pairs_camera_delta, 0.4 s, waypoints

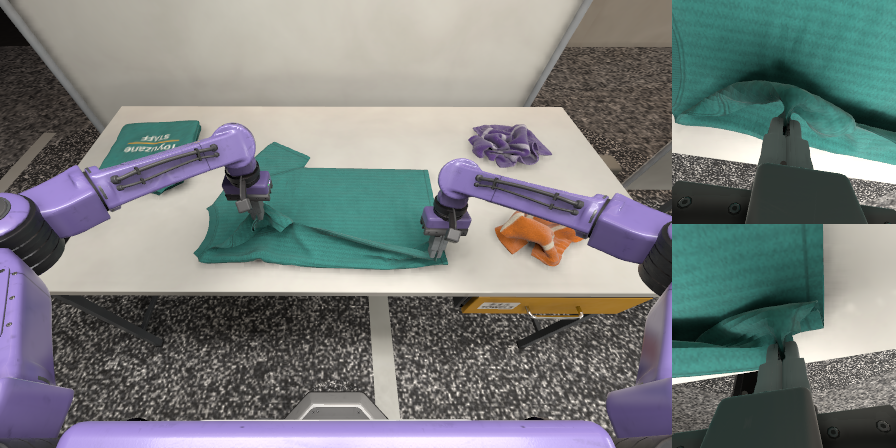R 245 67 724, -1 76 65, 100 1 0, 5. L -194 -27 723, 0 59 81, 100 1 0, 4. Base. Head 0 54. Camera 1471, 0 -58 -81

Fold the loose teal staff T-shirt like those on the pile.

R: position x=+1 y=-3 z=+25 rotation rx=-1.9 ry=+0.1 rz=+0.0 grip=+1 | L: position x=+0 y=-4 z=+62 rotation rx=+0.4 ry=-0.1 rz=+0.1 grip=-4 | head pan=-0.1 tilt=+0.0
